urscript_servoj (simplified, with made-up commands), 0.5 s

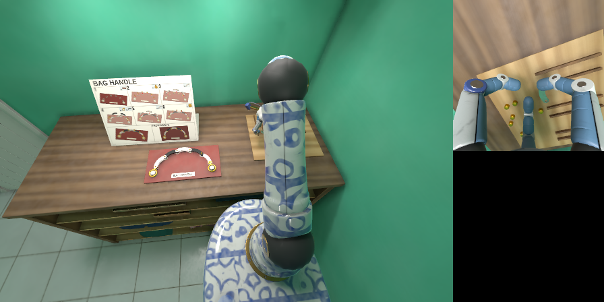R joints -5 40 -24 93 28 54 19, 552 -73 67, 0 13 -99, 62 -78 -10, 30, tips 0 -23 132, 20 12 132, -20 11 133. Torso joints 519. Base. Head -6 56. Camera 11 144 712, 56 -6 -82, -10 -99 0
servoj([-0.0803, 0.7024, -0.4159, 1.6281, 0.4942, 0.9478, 0.3383])
rq_move(202)
set_thumb([0.000, -0.023, 0.132])
set_index([0.020, 0.012, 0.132])
set_middle([-0.020, 0.011, 0.133])
set_torso([0.519])
set_base([0.000, 0.000, 0.0000])
set_head([-0.1010, 0.9698])

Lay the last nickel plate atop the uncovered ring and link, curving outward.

servoj([-0.0339, 0.7773, -0.4852, 1.5643, 0.5765, 0.9578, 0.5898])
set_index([0.020, 0.011, 0.132])
set_middle([-0.019, 0.011, 0.132])
